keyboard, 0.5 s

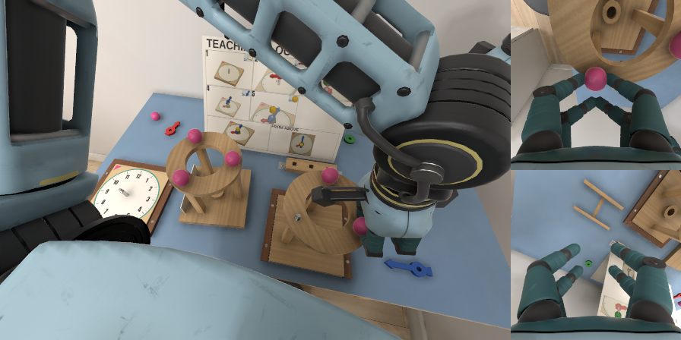R 343 267 259, 0 100 0, -94 0 -34, 40, tips 18 -29 131, 19 28 131, -19 27 130, -19 -28 131. L 191 310 88, 29 95 -4, 12 0 99, 21, tips 19 18 130, 19 -19 131, -19 -5 126, -19 5 126. Head 21 58. Camera 517, 0 85 53, 100 0 0

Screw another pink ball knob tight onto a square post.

L> a1 r1 s3 e12 thumb 0 28 12 index 0 -42 25 middle 0 -24 15 ring 0 25 15
